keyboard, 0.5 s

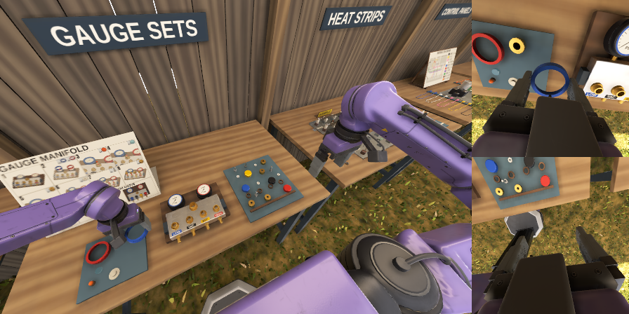R 281 370 317, 0 100 0, 92 0 40, 94. L -340 558 191, -1 100 -1, 92 1 39, 69. Base. Camera 644, 0 72 69, 100 0 0

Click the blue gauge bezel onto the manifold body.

L> d54 f2 w89 x10
